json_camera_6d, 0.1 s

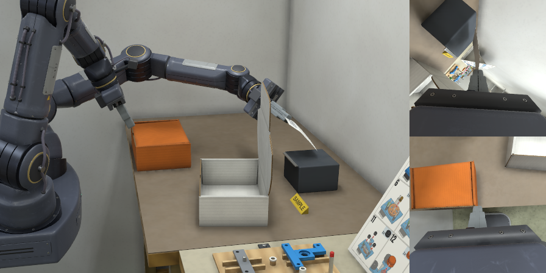R -205 -37 1538, 42 81 42, 21 36 -91, 0. L 216 -52 1508, 54 51 -67, 57 -80 -16, 0. Base. Camera 1459, 0 -95 -32
{"right": {"position": [-0.205, -0.037, 1.538], "rotation": [0.884, -0.467, 0.018, 0.211, 0.363, -0.908], "gripper": 0.000}, "left": {"position": [0.216, -0.052, 1.508], "rotation": [0.617, 0.300, 0.727, 0.575, -0.803, -0.157], "gripper": 0.000}, "base": [0.000, 0.000, 0.000]}

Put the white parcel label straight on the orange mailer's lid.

{"right": {"position": [-0.206, -0.038, 1.539], "rotation": [0.884, -0.466, 0.019, 0.211, 0.363, -0.908], "gripper": 0.000}, "left": {"position": [0.197, -0.077, 1.559], "rotation": [0.618, 0.299, 0.727, 0.574, -0.804, -0.158], "gripper": 0.000}, "base": [0.000, 0.000, 0.000]}
